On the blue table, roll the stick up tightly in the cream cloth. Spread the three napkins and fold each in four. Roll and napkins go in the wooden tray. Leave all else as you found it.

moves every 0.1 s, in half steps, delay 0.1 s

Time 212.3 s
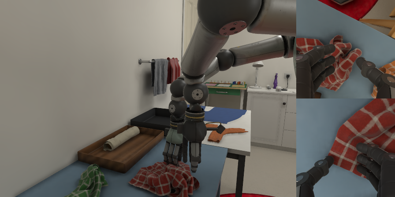C511 R527608455499600499439499420041t500469646i523528647m500528646r477528646e584503489 L534584406500600500489500401038t500529645i523473647m500473647r477473647e532478341

hold
Rt500498500
Rt500498500
Rt500502500i500498500m500499500r500499500
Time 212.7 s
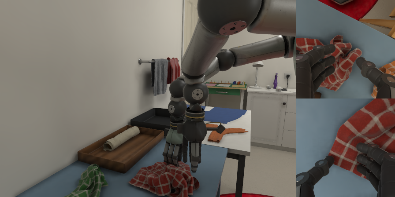C511 R527608455500600500440500420041t500469645i523528647m500528646r477528646e584503488 L534584406500600500489500401038t500529645i523473647m500473647r477473647e532478341

R502506500t500506499i500495500m500495500r500495500
R502506498
R499506496t500506499i500495500
R500506498t500505500i500495500m500496500r500496500
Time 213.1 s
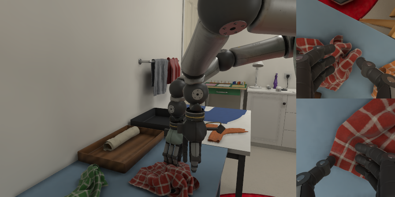C511 R526608455500600500439500420032t500474645i523524646m500524646r477523646e584503487 L534584406500600500489500401038t500529645i523473647m500473647r477473647e532478341

R502506498t500505500i500496500m500496500r500496500
R502506498i500496500m500496500r500496500
R499506496t500505500i500496500m500496500r500496500
R499506496t500505500i500496500m500496500r500496500
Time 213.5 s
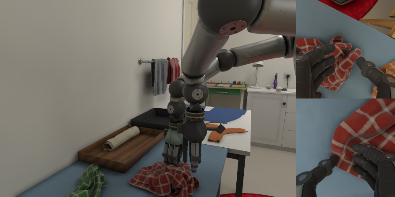C511 R526608454500600500439500420024t500477645i523520646m500519646r477519646e583503486 L534584406500600500489500401038t500529645i523473647m500473647r477473647e532478341

R501506496t500505500i500496500m500496500r500496500
R501506496t500505500i500496501m500496501r500496501
R499506494t500505500i500496501m500496501r500496501
R499506494t500505500i500496500m500496500r500496500
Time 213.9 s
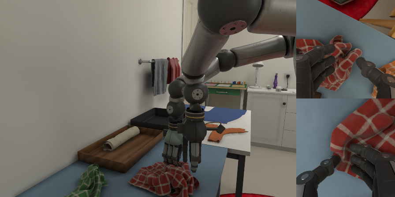C511 R525608453500600500439500420015t500481645i523515646m500514646r477514646e583503484 L534584406500600500489500401038t500529645i523473647m500473647r477473647e532478341

R499506496t500505500i500495500m500495500r500495500
R499506496t500505500i500495500m500495500r500495500
R499506494t500506500
R501506494t500506500i500495500m500495500r500495500
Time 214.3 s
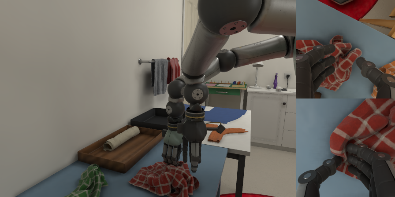C511 R524608452500600501439500420006t500485645i523509646m500509646r477509646e583503482 L534584406500600500489500401038t500529645i523473647m500473647r477473647e532478341

Rt500506500i500495500m500495500r500495500
Rt500506499i500495500m500495500r500495500
Rt500506499i500495500m500495500r500495500
Rt500507499i500495500m500494500r500495500
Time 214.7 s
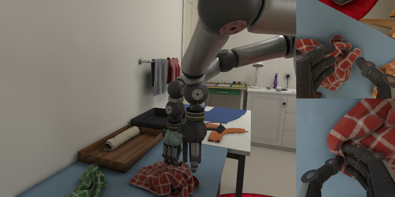C511 R524608452500600501439500420000t500488646i523504647m500506647r477504647e583503481 L534584406500600500489500401038t500529645i523473647m500473647r477473647e532478341

Rt500503499i500499500m500498499r500499500
Rt500514493i500494497m500492496r500494497
Rt500525487i500489494m500486493r500489494
Rt500531482i500486493m500482492r500486493
